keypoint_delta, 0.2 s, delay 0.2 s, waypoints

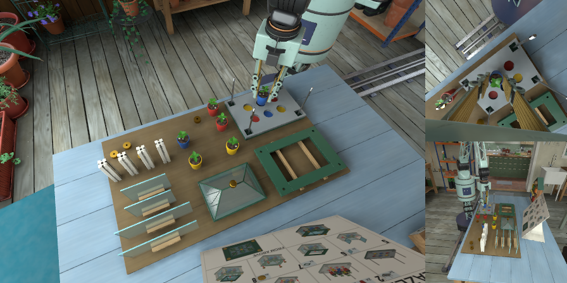R 182 590 549, 0 100 0, 93 0 -37, 40. Base. Camera 680, -1 86 50, 100 1 0

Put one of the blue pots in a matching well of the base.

R500513501505500497496500500 B500500500
